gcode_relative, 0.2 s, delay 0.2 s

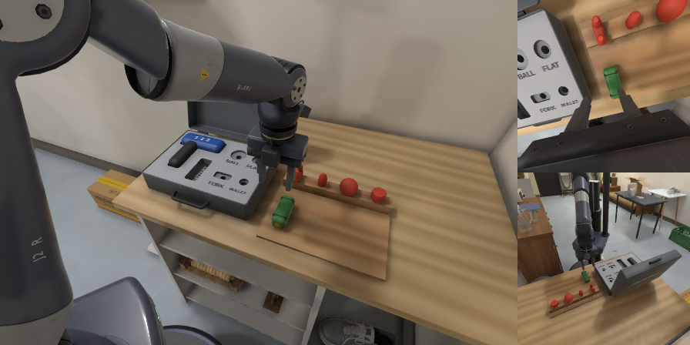R 492 173 116, -1 1 -100, 64 -77 -1, 52. Camera 279 -179 517, 32 66 -67, 89 -46 -3

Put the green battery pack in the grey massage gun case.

G91 G1 X1.1 Y-2.5 Z-0.2
